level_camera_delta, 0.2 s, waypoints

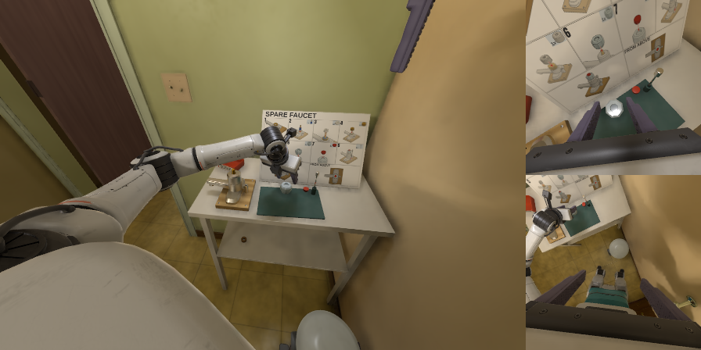R 185 10 152, 0 100 0, 79 0 -62, 128. L 98 434 559, 28 85 45, 85 0 -53, 60. Base. Head 38 37. Camera 515, 0 60 80, 100 0 0

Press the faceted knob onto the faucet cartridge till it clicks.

L499505500500500500500 B500500500 E500500
